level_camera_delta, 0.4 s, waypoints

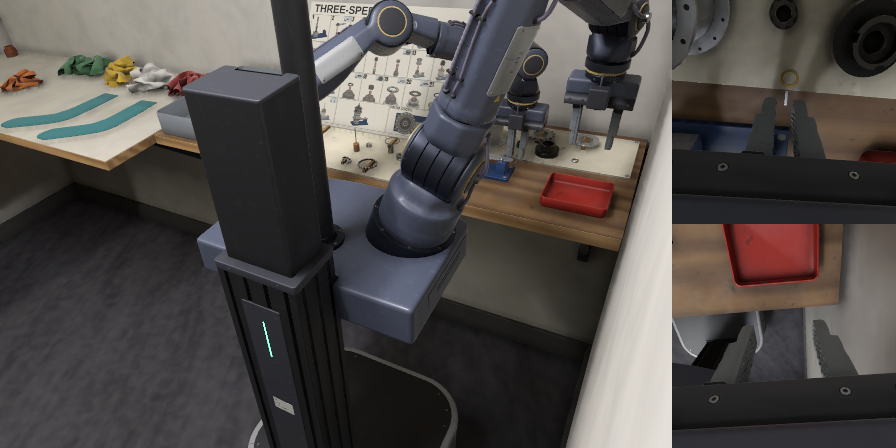R 429 484 879, 0 100 0, 86 0 -51, 50. L 372 631 1113, 0 100 0, 86 0 -51, 14. Base. Camera 1501, -5 58 81, 100 9 0

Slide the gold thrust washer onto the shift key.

R497510520500500500460 L458438513500499500513 B500500500
